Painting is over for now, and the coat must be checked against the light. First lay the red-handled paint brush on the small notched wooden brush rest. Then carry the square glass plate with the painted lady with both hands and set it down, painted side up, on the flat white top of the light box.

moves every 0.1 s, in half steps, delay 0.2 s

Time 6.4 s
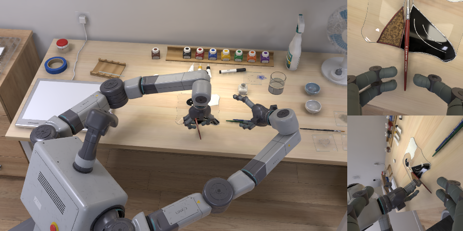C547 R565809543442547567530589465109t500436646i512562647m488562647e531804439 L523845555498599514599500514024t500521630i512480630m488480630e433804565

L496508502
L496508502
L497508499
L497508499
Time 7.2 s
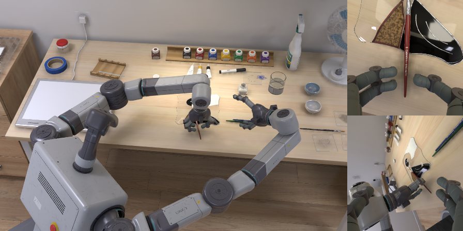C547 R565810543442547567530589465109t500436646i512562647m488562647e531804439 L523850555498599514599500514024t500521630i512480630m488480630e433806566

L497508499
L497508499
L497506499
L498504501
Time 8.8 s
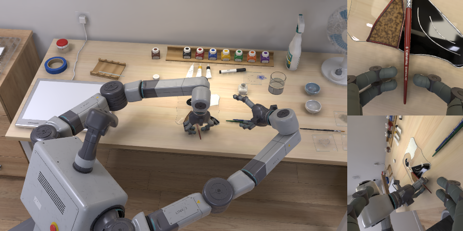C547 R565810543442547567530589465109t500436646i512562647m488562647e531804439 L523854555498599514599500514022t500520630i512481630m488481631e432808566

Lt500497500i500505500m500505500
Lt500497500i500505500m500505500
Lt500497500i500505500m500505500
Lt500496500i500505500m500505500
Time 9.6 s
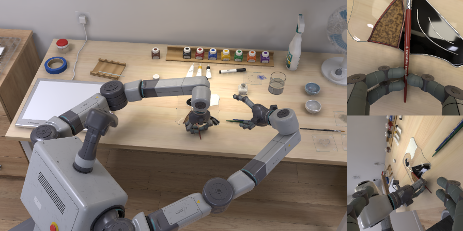C547 R565809543442547567530589465109t500436646i512562647m488562647e531804439 L523853555498599514599500514002t500511630i512492631m488493631e432808566

L497472499t500497497i500502497m500502498
L496460500t500495498i500504498m500504498
R491496496 L487442509
L473432521
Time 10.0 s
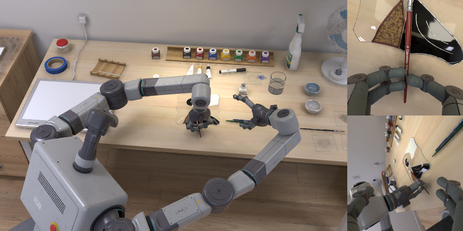C547 R565810543442547567530589465109t500436646i512562647m488562647e531804439 L523849555498599514599500514000t500511629i512493630m488493631e433806566

L448444543498504501500e460470532
L426468561496508500500e434482550
L414488574496510500500
L413496575497510499500
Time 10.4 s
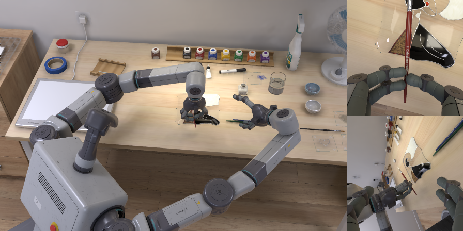C547 R565809543442546567530589465109t500436646i512562647m488562647e532804439 L516838561498599513599500513000t500510630i512493631m488494631e428800569

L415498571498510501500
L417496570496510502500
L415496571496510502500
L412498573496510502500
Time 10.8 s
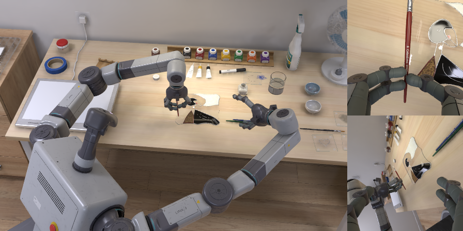C547 R564809543442547567530588465109t500436646i512562647m488562647e531804439 L498837577500599511600499505000t500510630i512493631m488494631e409801581

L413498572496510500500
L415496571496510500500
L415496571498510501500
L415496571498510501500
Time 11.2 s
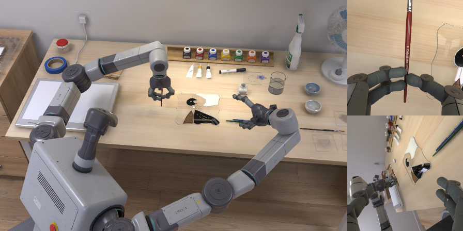C547 R564809543442547567530588465109t500436646i512562647m488562647e531804439 L480837592501600508600499498000t500510630i512493631m488494631e391803587

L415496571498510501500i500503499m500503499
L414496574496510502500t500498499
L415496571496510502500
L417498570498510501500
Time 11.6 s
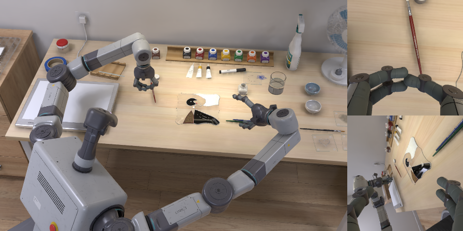C547 R564809543442547567530588465109t500436646i512562647m488562647e531804439 L462837608501600506599500490000t500507628i512496630m488497629e374804589

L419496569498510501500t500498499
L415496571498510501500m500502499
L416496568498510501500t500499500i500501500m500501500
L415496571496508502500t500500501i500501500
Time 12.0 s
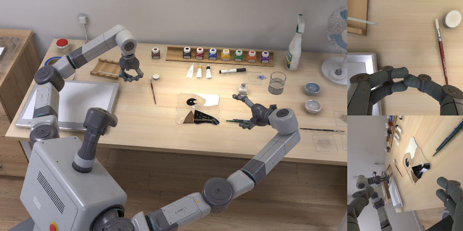C547 R564809543442547567530588465109t500436646i512562647m488562647e531804439 L445837624501600504598500483000t500506628i512497630m488497630e361805588

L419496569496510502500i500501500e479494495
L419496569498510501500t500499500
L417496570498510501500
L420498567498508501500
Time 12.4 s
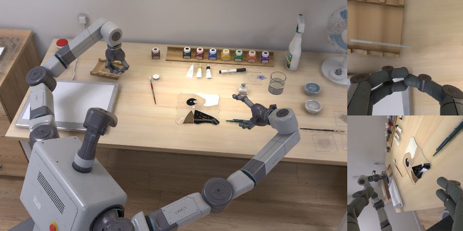C547 R564809543442547567530588465109t500436646i512562647m488562647e531804439 L427837639500600501597500475000t500507629i512497630m488497630e352804587

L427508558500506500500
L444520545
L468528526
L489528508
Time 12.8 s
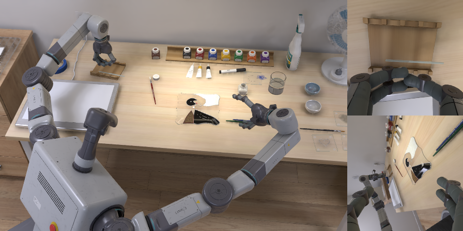C547 R564809543442547567530588465109t500436646i512562647m488562647e532804439 L411839653500600500596500470000t500507629i512497630m488497630e349804585

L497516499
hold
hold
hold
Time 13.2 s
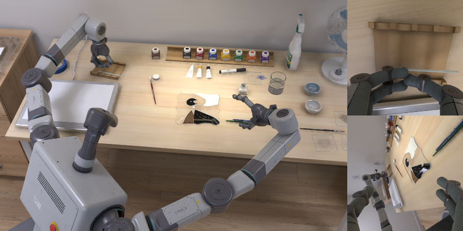C547 R564809543442547567530588465109t500436646i512562647m488562647e532804439 L408844656500600500595500470000t500507629i512497630m488497630e347806585

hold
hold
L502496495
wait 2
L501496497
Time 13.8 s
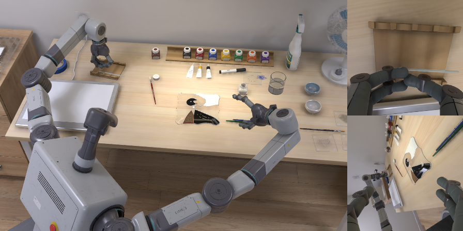C547 R564809543442547567530588465109t500436646i512562647m488562647e532804439 L408844655500600500596500470000t500507629i512497630m488497630e347806585

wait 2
L507474492500496500500t500500499i500499500m500499500
L520458483500492500500t500505500i500494500m500493500
L548462466500488500500t500512502i500487500m500486500
L572476451500486500500t500513501i500485501m500485501
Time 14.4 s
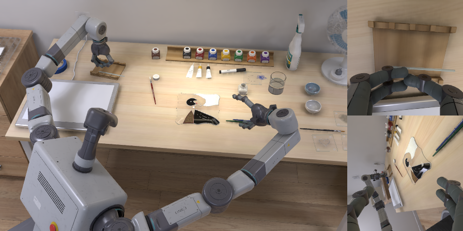C547 R564809543442547567530588465109t500436646i512562647m488562647e532804439 L409841655500600500596500472000t500507629i512496630m488496630e348805585

L582488446500484500500t500510501
L586496444500484500500t500505499i500494500e543496509
L586498444500484500500
L585496442500484500500
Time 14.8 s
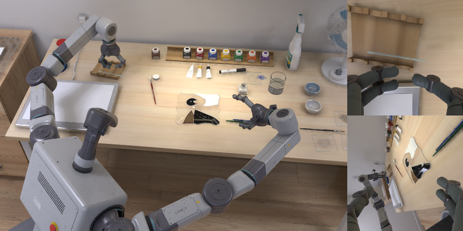C547 R564809543442547567530588465109t500436646i512562647m488562647e532804439 L424838645500600500598500483021t500520630i512482631m488482631e353805587

R496500493 L583500443500484500500
L586498444500484500500
L584496445500484500500
L585498442500484500500
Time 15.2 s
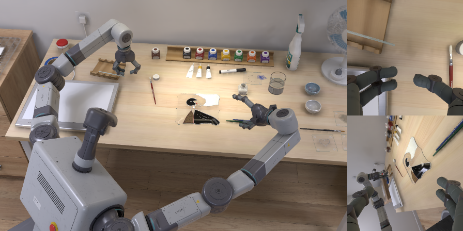C547 R564809543442547567530588465109t500436646i512562647m488562647e531804439 L443838634500600500600500495024t500521629i512480631m488480631e362804588

L585500442499484498500
L582504446499484498500
L572516451500484500500
L558530461500486500500
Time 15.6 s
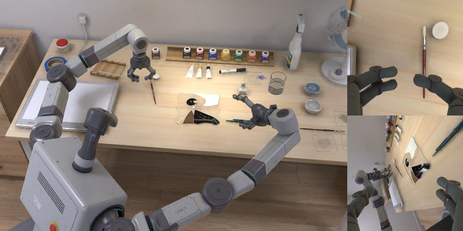C547 R564809543442547567530588465109t500436646i512562647m488562647e531804439 L461839622500600500600500506024t500521629i512480631m488480631e374804589

L538534473500490500500
L520532483502494499500
L507518492
L501504497499498498500
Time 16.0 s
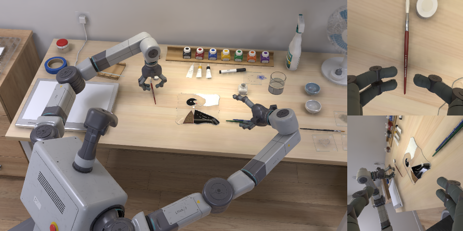C547 R564810543442547567530588465109t500436646i512562647m488562647e531804439 L472845615499600500599501515024t500521629i512480631m488480631e383807589

hold
L498496496500500500500
hold
L499496498
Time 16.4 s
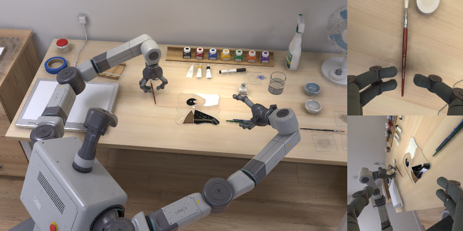C547 R564809543442547567530588465109t500436646i512562647m488562647e531804439 L473847615500600500599500517024t500521629i512480631m488480631e384808589

L498500501
L496504502
L494508501
L494508501
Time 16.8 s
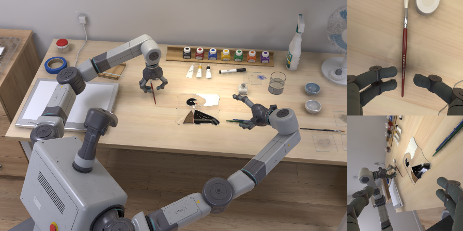C547 R564809543442547567530588465109t500436646i512562647m488562647e531804439 L473848615500600500599500516024t500521629i512480631m488480631e384808589

L494508501
L496506500
L497506499
L499508498
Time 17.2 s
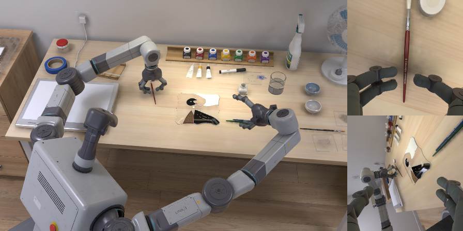C547 R564809543442547567530588465109t500436646i512562647m488562647e531804439 L472850616500600500599500517024t500521629i512480631m488480631e383809589

L499508498
L499508498
L499506498
L499506498
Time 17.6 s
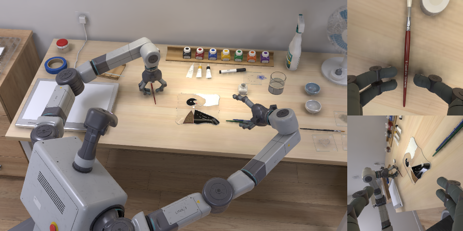C547 R564809543442547567530588465109t500436646i512562647m488562647e531804439 L472852616500600500599500517024t500521629i512480631m488480631e382810589

L499506498
L499506498
L498506496
L499496498
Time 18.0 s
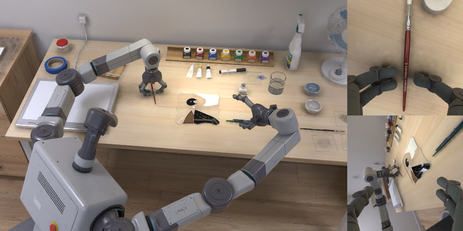C547 R564809543442547567530588465109t500436646i512562647m488562647e531804439 L472855616500600500599500516024t500521629i512480631m488480631e382810589

Lm500499500
hold
Lm500499500
hold
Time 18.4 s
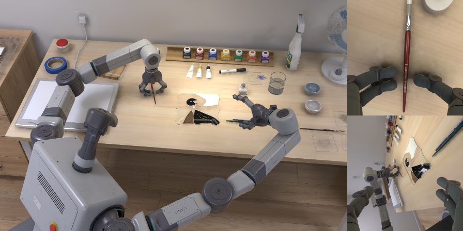C547 R564810543442547567530588465109t500436646i512562647m488562647e531804439 L472855616500600500599500516024t500521629i512481630m488480630e382810589

hold
L498494496t500496500i500503500m500503500
Lt500495500i500505500m500505500
hold
L499494498t500497500i500505500m500505500
Lt500497500i500505500m500505500
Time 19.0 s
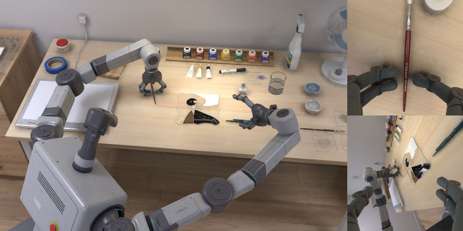C547 R564809543442547567530588465109t500436646i512562647m488562647e531804439 L472854616500600500599500516019t500519629i512483630m488482630e382810589

Li500505500m500505500
Lt500497500i500505500m500505500
Lt500496500i500505500m500505500
Lt500496500i500505500m500505500
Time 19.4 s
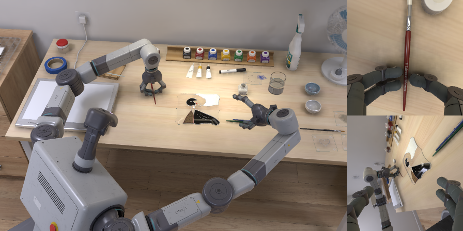C547 R564809543442547567530588465109t500436646i512562647m488562647e531804439 L472854616500600500599500517010t500515629i512488630m488488630e382810589

Lt500496500i500505500m500505500
L501490497t500498500i500501500m500504500
L501484497t500499499i500501499m500500499
L498476496t500497497i500502498m500501498
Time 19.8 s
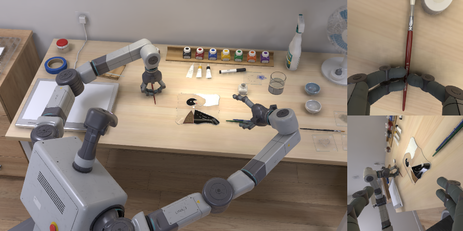C547 R564809543442547567530588465109t500436646i512562647m488562647e531804439 L472854616500600500599500517001t500511630i512493631m488493631e382810589

L498472496i500503498
L499466498t500496497i500504498m500503498
L499466498t500496498m500503499
L498476496
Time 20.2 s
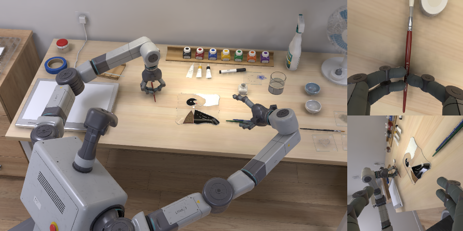C547 R564809543442547567530588465109t500436646i512562647m488562647e531804439 L472850616500600500599500517001t500511629i512493631m488493630e382809589

hold
hold
hold
hold
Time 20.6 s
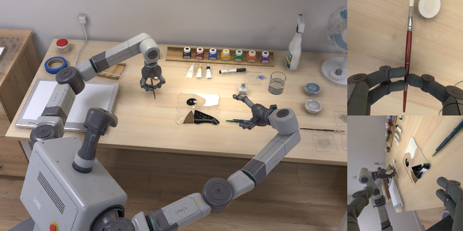C547 R564809543442547567530588465109t500436646i512562647m488562647e531804439 L471846616500600500599500516001t500511630i512493631m488493631e383807589

L501490497
L499480498
L496470500
L488462504
L467462519502506499500
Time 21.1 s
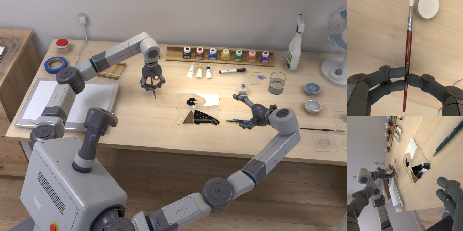C547 R564809543442547567530588465109t500436646i512562647m488562647e531804439 L472845616500600500599500516001t500511630i512493631m488493631e383807589

L443466534502512499500
L423478547500516500500
L413488554500518500500
L409496559500520500500
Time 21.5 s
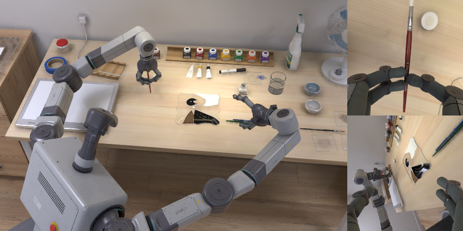C547 R564809543442547567530588465109t500436646i512562647m488562647e531804439 L465838620500600501599500512001t500511630i512493631m488493631e379805589

L408498557500520500500
L410496556500520500500
L410496556501520502500
L408496557501520502500
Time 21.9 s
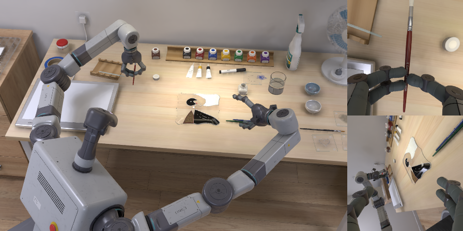C547 R564809543442547567530588465109t500436646i512562647m488562647e531804439 L446837633500600500600500498001t500511630i512493631m488493631e366805589

L408496557500520500500
L411496558500520500500
L411498558503520501500
L423508547503516501500
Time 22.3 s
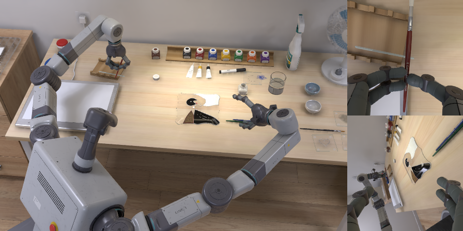C547 R564809543442547567530588465109t500436646i512562647m488562647e531804439 L427837645500600500599500483001t500511630i512493631m488493631e356805587

L438520537500512500500
L464530521
L486530507
L497516499
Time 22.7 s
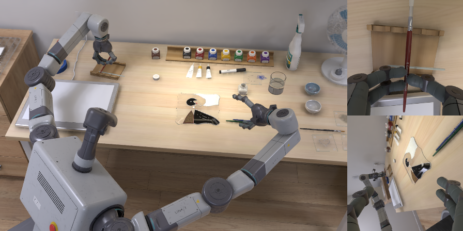C547 R564809543442547567530588465109t500436646i512562647m488562647e531804439 L410839656500600500596500472001t500511630i512493631m488493631e351805586

hold
hold
L495506498
L489516501
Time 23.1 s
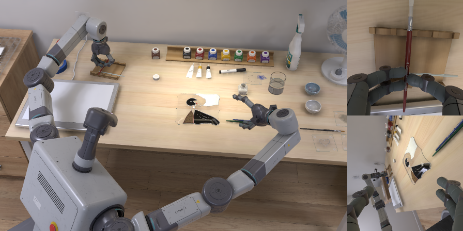C547 R564809543442547567530588465109t500436646i512562647m488562647e531804439 L409844658500600500596500471001t500511630i512493631m488493631e350806586

L491518500
L497514499
L499510498
L499508498
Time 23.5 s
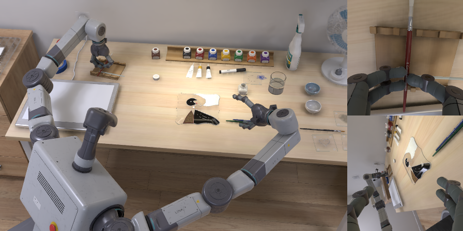C547 R564809543442547567530588465109t500436646i512562647m488562647e531804439 L407847658500600500596500471001t500511630i512493631m488493631e348807585

hold
hold
hold
R492500497 L500494496t500497498i500503498m500502499
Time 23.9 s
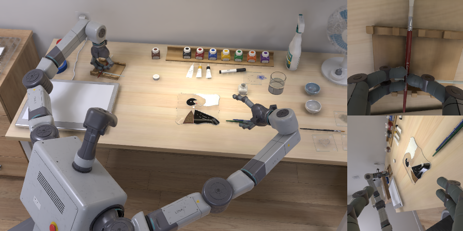C547 R564809543442547567530588465109t500436646i512562647m488562647e531804439 L407850658500600500596500471001t500511630i512493631m488493631e348807585

R488504504 L500492496t500499500i500501500m500501500
R484506508 Lt500501500i500499500m500499500
R481508512 L499488498t500502500i500498500m500498500
R480510513 L499478498t500503500i500497500m500497500
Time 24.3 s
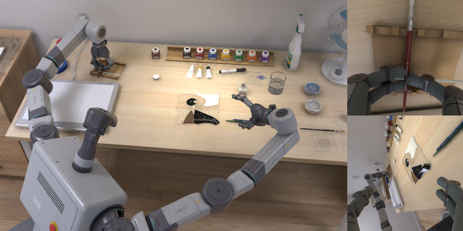C547 R563810544442547567530588465109t500436646i512562647m488562647e531804439 L407849658500600500596500471001t500512630i512493631m488493631e348807585

R481512515 L501464497t500506500i500492500m500492500
R481510515 L503444494t500511500i500487500m500487500e521480505
R481510515 L511426490499502498500t500515501i500483500m500483500
R481510512 L534424478498506492500t500517501i500482500m500481500
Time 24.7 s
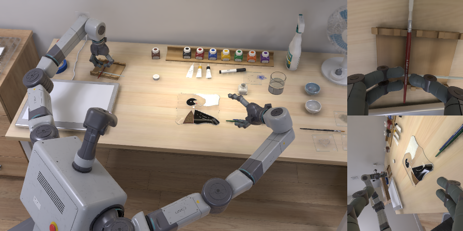C547 R560813548442547567530588465109t500436646i512562647m488562647e531806440 L407844658500600500596500471011t500516630i512488631m488488631e349807586

R481512512 L563440465494510485500t500515507i500481508m500481508
R482512514 L583462457492514480500t500518514i500481515m500481515
R482510514 L592476452492516477500t500515513i500488512m500488512
R482508514 L592486452491516478500t500508508i500494507m500494507
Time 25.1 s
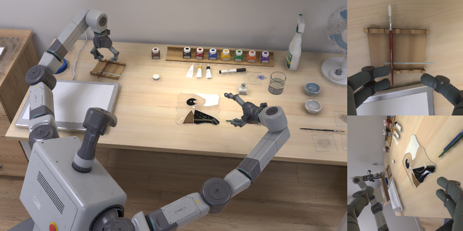C547 R557816552442547567530588465109t500436646i512562647m488562647e530807441 L417831653508600497594492466052t500535634i512466636m488466636e353802586

R480508513 L594486451490514476500i500496503m500496503
R481510515 L598488449487514475500t500500501i500497502m500497502
R482510514 L594488451488516477500
R481510515 L594488451488516477500
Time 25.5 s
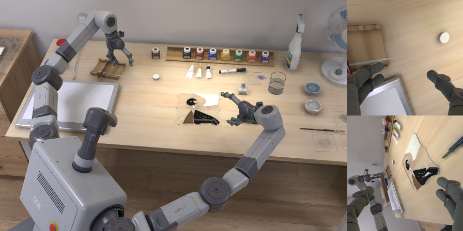C547 R553818556442547567530588465109t500436646i512562647m488562647e530809443 L437828643524596489586474457075t500547646i512455646m488455646e359804588

R480510513500498500500 L597488452488516477500
R481510512 L597488452486516478500
R481512512 L597490452484516479500
R483516511 L595490453484516477500
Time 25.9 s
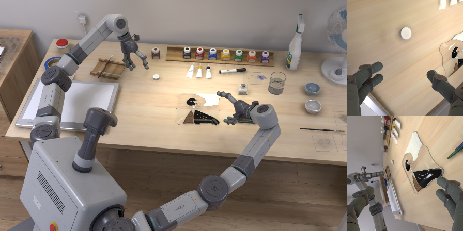C547 R550821560441547566531588465109t500436646i512562647m488562647e528810445 L458826633537590476575456451076t500547646i512454647m488454647e368806589

R483514511 L595490453484516479500
R484516508 L599490453484516479500
R488520506 L598490454484514479500
R490522503 L596498455483516480500
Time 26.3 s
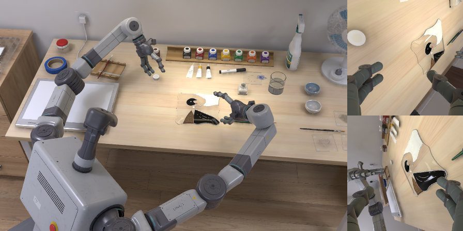C547 R547825564441547566531588465109t500436646i512562647m488562647e527812448 L479825624546580461561440449076t500547646i512454647m488454647e382809589

R488522504 L591510457481516481500
R491520500 L569538464485512483500
R491518500 L543562473489510488500
R492512497 L517558485494506492500
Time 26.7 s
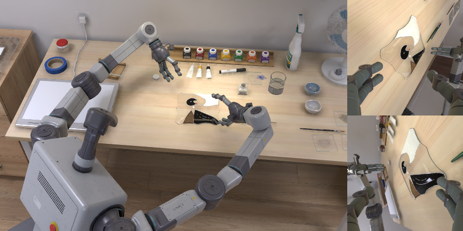C547 R546830565441547566531588465109t500436646i512562647m488562647e526814449 L500826615551566445545425452076t500547646i512454647m488454647e400811585

R494508497 L506538490
L499518494
hold
hold
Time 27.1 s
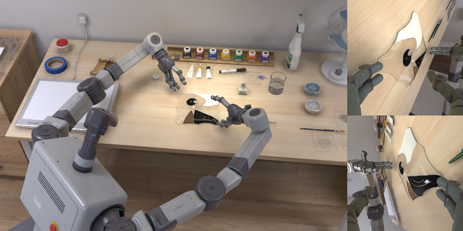C547 R545833566441547566531588465109t500436646i512562647m488562647e526816449 L504837613552562441540421453076t500547646i512454647m488454647e405817583

hold
L497496495
R495496494
R494494492
R494494489
hold
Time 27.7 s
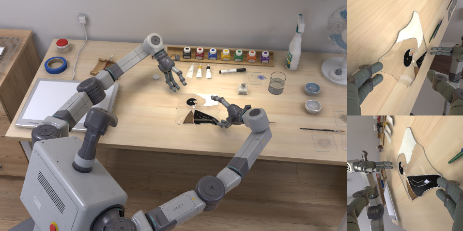C547 R545833566441547566531588465109t500436646i512562647m488562647e526816449 L504838612552562441540421453076t500547646i512454647m488454647e405818583

R497496495
hold
hold
R495510496 L499510494498500501500
